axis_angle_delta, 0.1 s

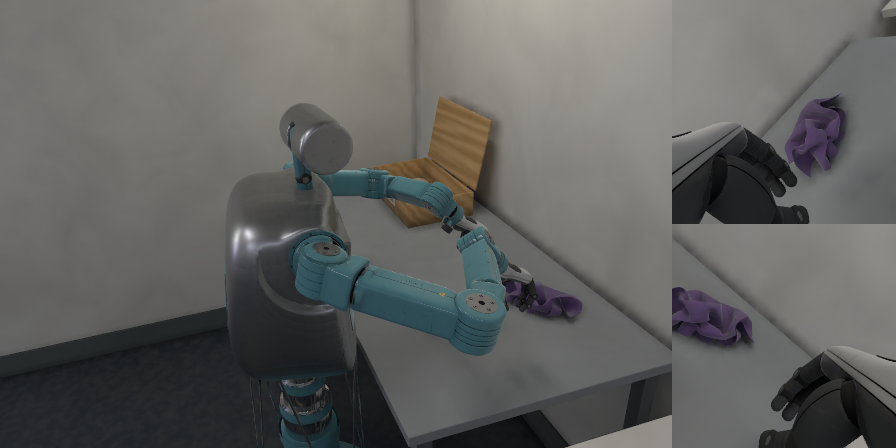R 532 -120 152, 0 0 -100, 100 -1 0, 21, tips 15 29 124, 21 65 125, 4 65 125. L 533 127 151, 0 0 -100, -100 0 0, 21, tips 15 -29 124, 21 -64 125, 4 -65 125. Base. Camera -17 -1162 963, 11 89 -44, 98 -17 -8

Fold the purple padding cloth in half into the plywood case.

right position: 0.1 0.0 -2.3; rotation: -0.44 0.88 0.17 0.1; gripper: 2.2; thumb: 0.0 0.0 0.0; index: 0.0 0.0 0.0; middle: 0.0 0.0 0.0
left position: 0.0 0.0 -2.3; rotation: 0.53 0.84 -0.10 0.2; gripper: 2.1; thumb: 0.0 0.0 0.0; index: 0.0 0.0 0.0; middle: 0.0 0.0 0.0
base: 0.0 0.0 0.0
